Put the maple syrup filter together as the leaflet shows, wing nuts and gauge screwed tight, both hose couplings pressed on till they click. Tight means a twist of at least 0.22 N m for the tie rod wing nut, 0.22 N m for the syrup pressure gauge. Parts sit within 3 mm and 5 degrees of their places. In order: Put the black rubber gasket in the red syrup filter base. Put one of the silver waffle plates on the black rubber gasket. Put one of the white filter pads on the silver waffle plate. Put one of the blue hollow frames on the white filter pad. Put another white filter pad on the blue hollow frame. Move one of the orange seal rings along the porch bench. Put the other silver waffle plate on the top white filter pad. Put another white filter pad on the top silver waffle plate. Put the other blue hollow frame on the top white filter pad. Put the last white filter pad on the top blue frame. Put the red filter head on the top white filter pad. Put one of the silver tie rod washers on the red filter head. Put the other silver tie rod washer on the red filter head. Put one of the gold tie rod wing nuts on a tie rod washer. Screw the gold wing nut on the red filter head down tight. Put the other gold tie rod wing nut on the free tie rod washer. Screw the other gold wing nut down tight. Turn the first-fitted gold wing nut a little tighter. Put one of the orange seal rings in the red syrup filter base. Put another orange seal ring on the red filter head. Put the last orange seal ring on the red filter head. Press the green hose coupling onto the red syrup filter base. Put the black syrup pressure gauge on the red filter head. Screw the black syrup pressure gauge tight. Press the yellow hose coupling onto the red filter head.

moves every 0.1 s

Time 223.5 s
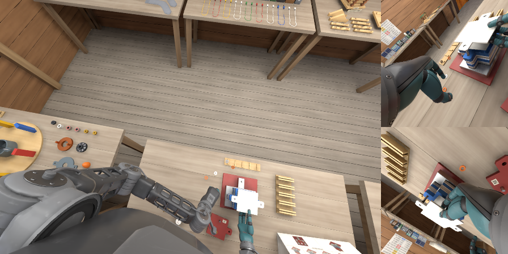C570 R580710204519494598508600505000t515540625i522555625m504555625r487554622e607609157 L531713224500600500435500424029t515483624i515423625m507456574r490460566e435645248

R500506500r500498499
hold
R500503500m500499499r501497499
hold
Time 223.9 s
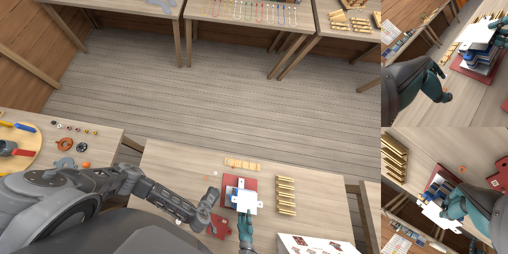C570 R580711204519494598508600505000t516540625i522555625m504552625r488552621e606611157 L531713224500600500435500424029t515483624i515423625m507456574r490460566e435645248

hold
hold
R500496501
R500492501
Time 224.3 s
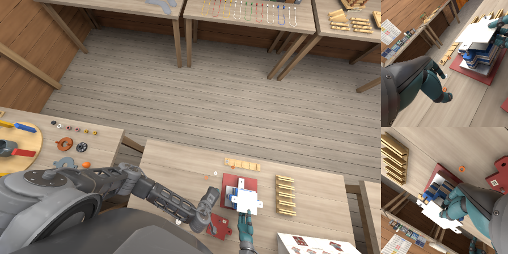C570 R580710204519494598508600504000t516540625i522555625m504554625r488552621e606610157 L531713224500600500435500424029t515483624i515423625m507456574r490460566e435645248

R500490501
R500490500
R500493500
R501497500
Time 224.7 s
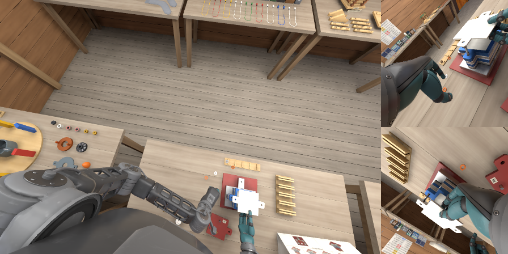C570 R580707204519494598508600504000t516540625i522555625m504554625r488552621e608607156 L531713224500600500435500424029t515483624i515423625m507456574r490460566e435645248

hold
Rt499516493
hold
hold
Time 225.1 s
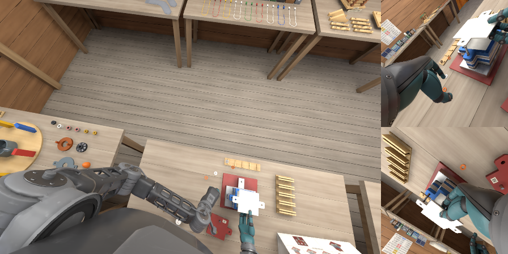C570 R580707204519494598508600505000t516540624i522555625m504554625r488552622e608607156 L531713224500600500435500424029t515483624i515423625m507456574r490460566e435645248

R500503500499499497500
R500507500499499495500
R499507499499499496500
R499504498
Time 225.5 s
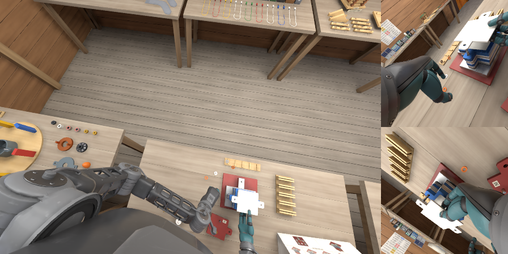C570 R580709204517494598513599504000t515540624i522555625m504554625r488552622e607609157 L531713224500600500435500424029t515483624i515423625m507456574r490460566e435645247

R500502499
R499501501
R499501502
R500501502
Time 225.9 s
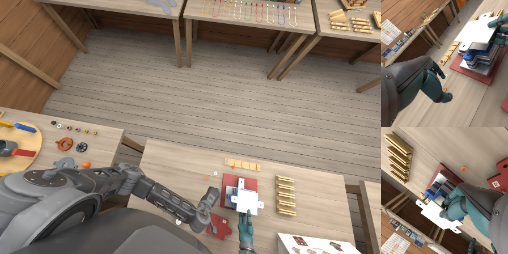C570 R580710204517494598513599503000t515540624i522555625m504554625r488552622e606610157 L531713224500600500435500424029t515483624i515423625m507456574r490460566e435645248

Rt499515494r500497498
R501501501
R502501500
hold
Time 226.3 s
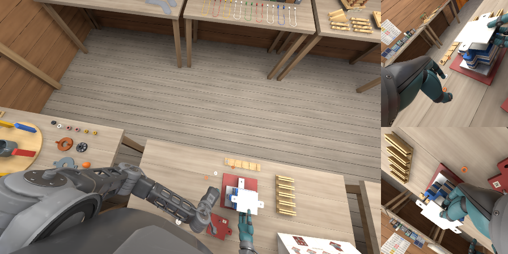C570 R580710204517494598513599503000t515540624i522555625m504554625r488552621e606610157 L531713224500600500435500424029t515483624i515423625m507456574r490460566e435645248

R502500499
R501501498
R500501498
R499501499
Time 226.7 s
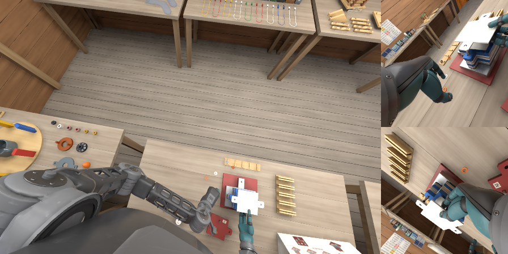C570 R580710204517494598513599504000t515540624i522555625m504554625r488552621e606610157 L531713224500600500435500424029t515483624i515423625m507456574r490460566e435645247

hold
R499501500
R499503501
R499504501
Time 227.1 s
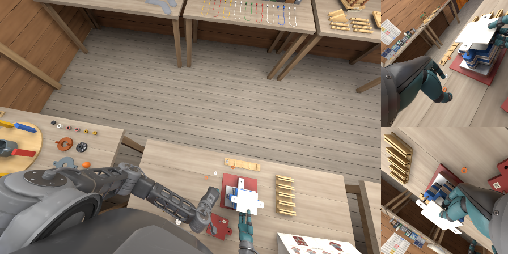C570 R580711204517494598513599503000t515540624i522554625m504552625r488551621e606610157 L531713224500600500435500424029t515483624i515423625m507456574r490460566e435645248

R500504501m500501500
hold
Rm500503501r501500500
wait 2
R500503501t500508497i499496498m500502500
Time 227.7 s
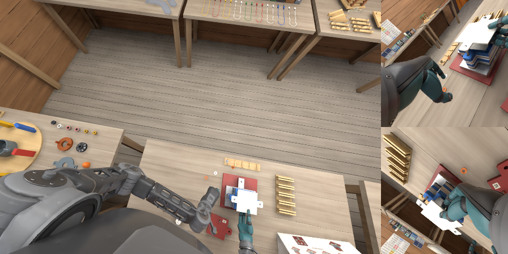C570 R580711204517495598512599503000t515539625i521554625m504551625r489551620e606611157 L531713224500600500435500424029t515483624i515423625m507456574r490460566e435645248

R500504501t499500500i500499500m500500499
Rt500498500i500503500m500503500r499502500
R500503501500500500500t500497500i501505501m500507501r499504500
R500502501496500503500t499496499i500508500m500509501r499508500e505495503
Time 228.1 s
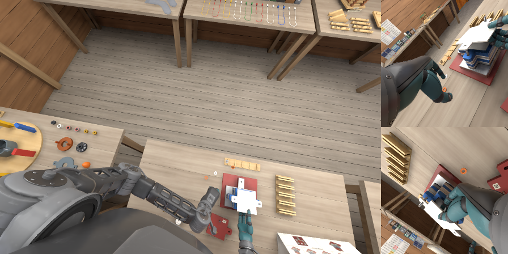C570 R580712204517495598512599503003t516534625i521556625m505548622r488552620e605611157 L531713224500600500435500424029t515483624i515423625m507456574r490460566e435645248

R500502501491501507500m500512502r500506500
R500502501488501509500t499497499m499516504r500508501
R499502500488500510500t500499499m499519505r500511503
R498501497491500507500i500502501m499521506r499512503
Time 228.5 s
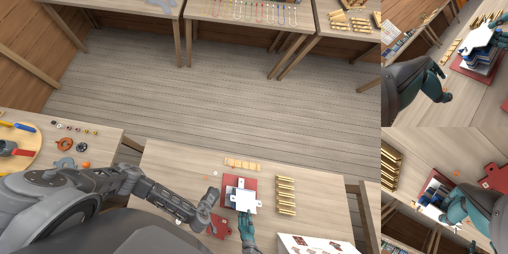C570 R580713203517514597499599486011t515531624i521561625m504553621r488561621e610604157 L531713224500600500435500424029t515483624i515423625m507456574r490460566e435645248

R497501493495500504500t500501500i500502501m499522506r499509502
R497500489i500500501m499521506r499501500
R498495488499500500500r500497500
R498485486497500500500m499508502r500496500
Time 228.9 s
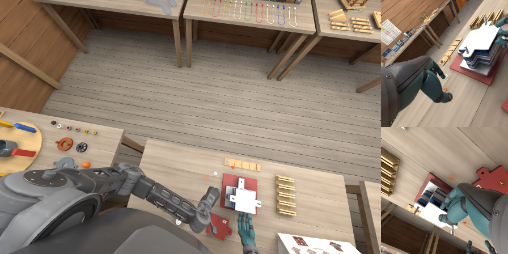C571 R576713196518519597497598482022t515532624i521562626m503575628r487564622e608603153 L529715222500600500434500425029t515483624i515423625m507456574r490460566e433647247

R498474485494500501500i500499499m500495499
R499467486490500502500m501488498
R498466487488500502500m501488498
R498472489487500502500
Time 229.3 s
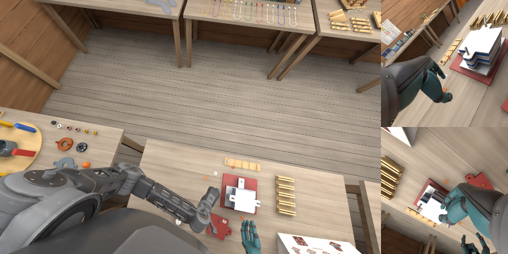C570 R578699192517534593494594467016t515532624i521561625m504564626r487563622e615586150 L531713224500600500435500424029t515483624i515423625m507456574r490460566e435645248

R498480492488499502500
R499490497493499502500
hold
R500500500
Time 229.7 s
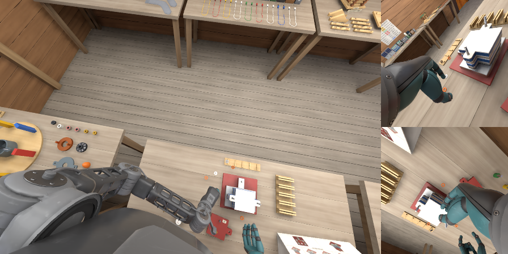C570 R578695191515542589493591458015t515532624i521561625m504562625r487563622e616578148 L531713224500600500435500424029t515483624i515423625m507456574r490460566e435645248

hold
B500499501
B501496510
B502491527
B504486545
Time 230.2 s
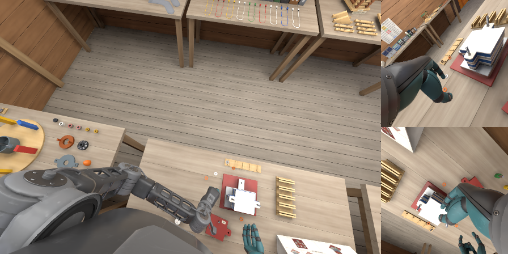C571 R576697190515542589493591458015t515532624i521561625m504562625r487563622e615580148 L529715223500600500435500424029t515483624i515423625m507456574r490460566e433647246

B505481557
B504479562
R500500499 B503480559
B502484548
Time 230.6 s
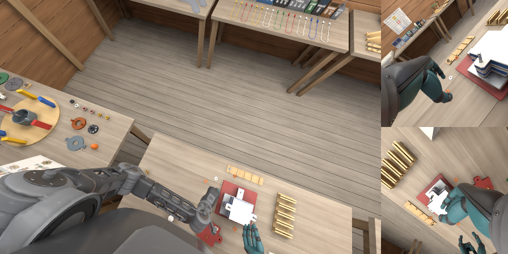C571 R575697189515542589493591458015t515532624i521561625m504562625r487563622e614580147 L528714221500600500435500424029t515483624i515423625m507456574r490460566e432646245

B500489532
hold
hold
hold
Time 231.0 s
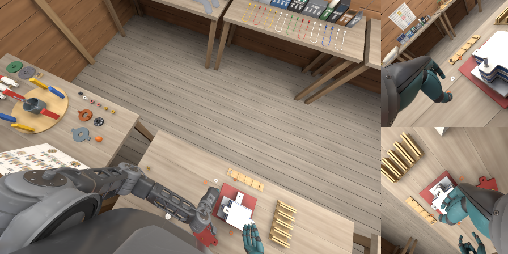C571 R574697187516542589492591459015t515532624i521561625m504562625r487563622e612580144 L527714221500600500434500425029t515483624i515423625m507456574r490460566e432646246

hold
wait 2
Ri500501500
Rt500495501i500508502m500496497r500498499
Rt500481503i498523503m501485484r501487490
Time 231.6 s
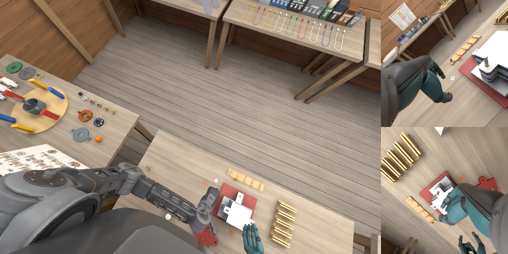C571 R574697187516542589492591459018t515529625i521566626m504560623r487561621e612580144 L527714221500600500434500425029t515483624i515423625m507456574r490460566e432646246

Rt500468502i496535501m501482466r502479473
Rt500465499i495534497m501487462r503479455
Rt500473496i495522495m501496471r502490457
Ri497510497m501499485r500500475
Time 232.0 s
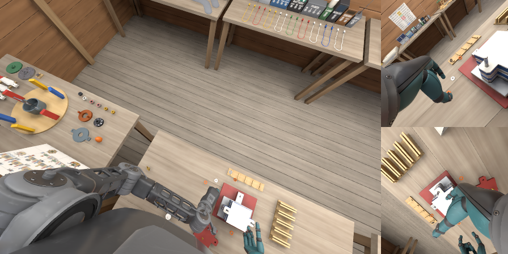C571 R574697187516542589492591459066t515492624i516603625m506543581r490538572e612580145 L527714221500600500434500425029t515483624i515423625m507456574r490460566e432646246

Rm501499493r500500491
Rm500500495r500501496
Rm500501496
hold
hold
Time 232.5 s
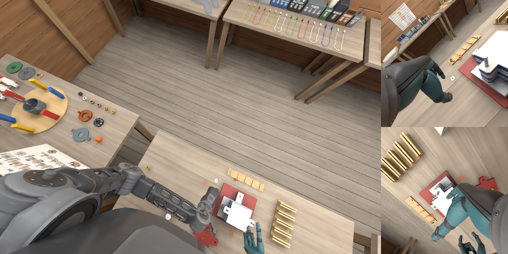C571 R574697187516542589492591459072t515488623i515606624m506544574r490540566e612580145 L527714221500600500434500425029t515483624i515423625m507456574r490460566e432646246

hold
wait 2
R496501495500492495500t500506502i500494502 L495504491498500498500t500501500
R491502490499484489500t500517502i500483502 L489509481497499496500
R486504486499478484500t500515501 L481515469495498493500
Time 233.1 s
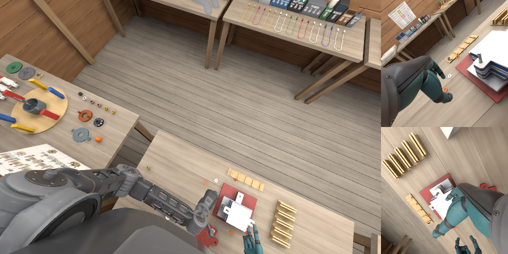C571 R571697184507542591508590458055t515498625i515594626m506544574r490540566e612581144 L524717215504600497435501424029t515484624i515423625m507456574r490460566e430647244

R485505486499475481500t500511500i500489500 L478518463493498491500e482501487
R484507484499473480500t500507499i500491499 L475521458492498491500e482500487
R484508485499473480500t500511500i500490500 L474521457492498490500e484500484
R484510484499473480500t500502500i500499500 L474521456492498490500e486499482
